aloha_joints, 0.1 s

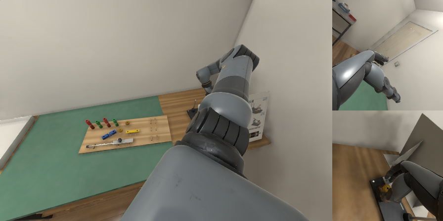R joints 15 103 -78 53 -65 79 -46, 149 -750 916, -1 0 -100, -100 7 1, 41, tips 17 17 123, 26 75 125, 6 75 125, -13 40 66. L joints -46 80 68 137 -122 34 -40, 486 277 1347, 75 -67 -2, -66 -74 11, 96, tips 17 13 122, 29 -106 123, 6 -107 125, -18 -107 121. Torso joints 724. Base. Head -57 48. Camera 94 -67 1477, 37 -56 -74, -83 -55 0
[-0.794, 1.395, 1.185, 2.383, -2.126, 0.589, -0.700, 1.00, 0.017, 0.013, 0.122, 0.029, -0.106, 0.123, 0.006, -0.107, 0.125, -0.018, -0.107, 0.121, 0.267, 1.795, -1.356, 0.932, -1.126, 1.386, -0.800, 0.43, 0.017, 0.017, 0.123, 0.026, 0.075, 0.125, 0.006, 0.075, 0.125, -0.013, 0.040, 0.066, 0.724, 0.000, 0.000, 0.000, -0.988, 0.832]

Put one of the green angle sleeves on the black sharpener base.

[-0.795, 1.394, 1.185, 2.383, -2.125, 0.588, -0.701, 1.00, 0.017, 0.013, 0.122, 0.029, -0.106, 0.123, 0.006, -0.107, 0.125, -0.018, -0.107, 0.121, 0.277, 1.831, -1.345, 0.971, -1.129, 1.398, -0.798, 0.43, 0.016, 0.017, 0.123, 0.026, 0.075, 0.124, 0.006, 0.076, 0.125, -0.013, 0.040, 0.066, 0.724, 0.000, 0.000, 0.000, -0.986, 0.831]
